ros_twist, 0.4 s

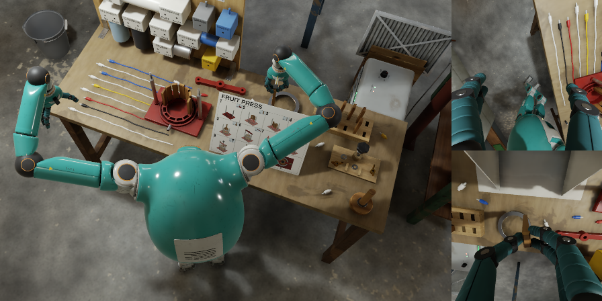R 405 -408 232, -1 -1 -100, 31 95 -1, 6, tips 0 -12 145, 12 10 147, -12 11 146. L 361 469 315, 1 0 -100, 64 -77 1, 126, tips 0 75 145, 12 -74 147, -12 -74 147. Base. Camera -593 0 1771, 43 -9 -90, -15 -99 3

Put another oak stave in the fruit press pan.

right_twist: {linear: {x: 0.089, y: 0.202, z: 0.089}, angular: {x: 0.00, y: 0.01, z: 0.13}}
right_gripper: {position: 0.000}
right_thumb: {thumb_x: 0.000, thumb_y: 0.000, thumb_z: 0.000}
right_index: {index_x: 0.000, index_y: 0.000, index_z: 0.000}
right_middle: {middle_x: 0.000, middle_y: 0.000, middle_z: 0.000}
left_twist: {linear: {x: 0.000, y: 0.000, z: 0.000}, angular: {x: 0.00, y: 0.00, z: 0.00}}
left_gripper: {position: 0.126}
left_thumb: {thumb_x: 0.000, thumb_y: 0.000, thumb_z: 0.000}
left_index: {index_x: 0.000, index_y: 0.000, index_z: 0.000}
left_middle: {middle_x: 0.000, middle_y: 0.000, middle_z: 0.000}
cmd_vel: {linear: {x: 0.000, y: 0.000}, angular: {z: 0.000}}
